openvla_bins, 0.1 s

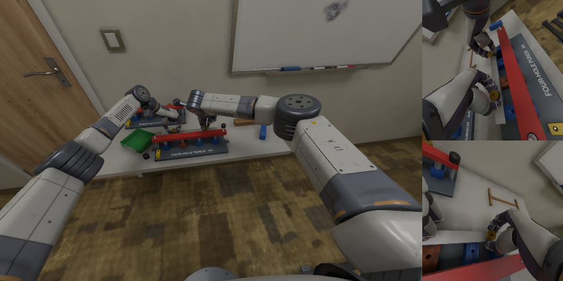R -31 -71 742, 0 72 69, 33 -65 68, 23, tips 15 28 124, 24 66 125, 6 67 125, -10 40 66, -21 39 60. L -187 -53 725, 0 72 69, -91 29 -30, 24, tips 15 -26 124, 24 -65 125, 6 -65 125, -10 -40 66, -22 -39 60. Base. Head -9 44. Camera 518, 0 -72 -69

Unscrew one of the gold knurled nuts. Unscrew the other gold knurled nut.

128 128 128 128 122 122 12 130 136 125 127 124 127 128 124 126 128 128 128 128 128 128 128 128 129 128 121 121 17 128 123 127 127 130 128 128 130 127 128 128 127 128 128 126 128 128 128 128 128
